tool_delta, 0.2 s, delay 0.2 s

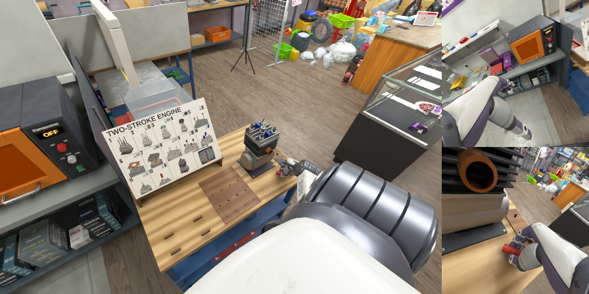R 304 807 577, -25 97 8, 30 -1 95, 13, tips 15 34 124, 23 62 125, 6 62 125, -10 40 61, -21 40 55. L -575 310 -156, 12 98 12, 70 0 -71, 96, tips 15 12 123, 21 -106 124, 4 -106 125, -13 -107 122, -28 -104 102. Base. Head -44 47. Camera 824, 0 73 68, 100 0 0

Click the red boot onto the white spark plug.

R500500498500500500487t502518494i499492498m500491497r500501497l500500498 L500500500 B500500500
